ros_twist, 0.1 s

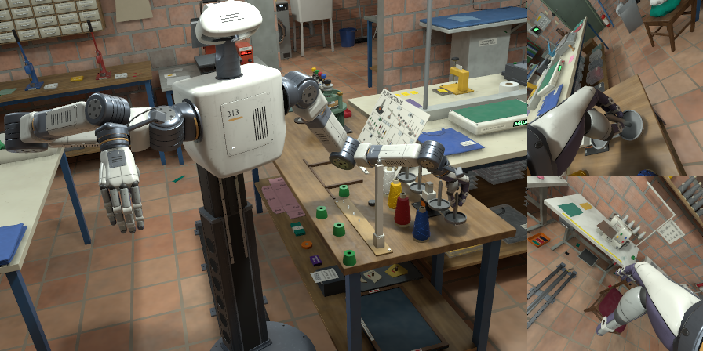R 359 -420 476, 0 -1 -100, 96 -29 0, 96, tips 15 -12 123, 21 106 124, 4 106 125, -13 107 122, -28 104 102. L 389 601 117, 0 0 -100, -14 -99 0, 7, tips 15 -34 125, 24 -56 126, 7 -57 126, -10 -40 66, -21 -39 60. Base. Camera 1294 -637 976, -78 45 -44, 54 84 -10

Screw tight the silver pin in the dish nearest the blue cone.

right_twist: {linear: {x: 0.000, y: 0.000, z: 0.000}, angular: {x: 0.00, y: 0.00, z: 0.00}}
right_gripper: {position: 0.096}
right_thumb: {thumb_x: 0.000, thumb_y: 0.000, thumb_z: 0.000}
right_index: {index_x: 0.000, index_y: 0.000, index_z: 0.000}
right_middle: {middle_x: 0.000, middle_y: 0.000, middle_z: 0.000}
right_ring: {ring_x: 0.000, ring_y: 0.000, ring_z: 0.000}
right_little: {little_x: 0.000, little_y: 0.000, little_z: 0.000}
left_twist: {linear: {x: 0.000, y: 0.000, z: 0.000}, angular: {x: 0.01, y: 0.00, z: -0.33}}
left_gripper: {position: 0.000}
left_thumb: {thumb_x: 0.010, thumb_y: -0.055, thumb_z: -0.018}
left_index: {index_x: -0.002, index_y: -0.011, index_z: -0.011}
left_middle: {middle_x: -0.005, middle_y: 0.022, middle_z: -0.013}
left_ring: {ring_x: 0.000, ring_y: 0.000, ring_z: 0.000}
left_little: {little_x: 0.000, little_y: 0.000, little_z: 0.000}
cmd_vel: {linear: {x: 0.000, y: 0.000}, angular: {z: 0.00}}
